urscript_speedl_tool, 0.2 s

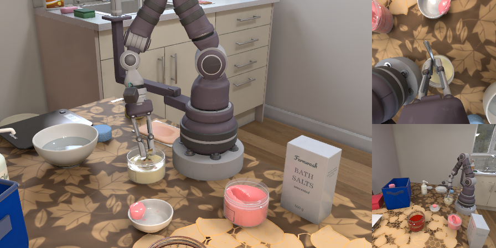R -81 411 778, 19 93 -33, -95 9 -30, 6. Camera 492, 0 41 91, 100 -1 0

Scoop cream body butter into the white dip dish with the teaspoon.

speedl(in_tool([0.026, 0.001, -0.008, 0.01, -0.56, 0.05]), a=5)
rq_move(255)
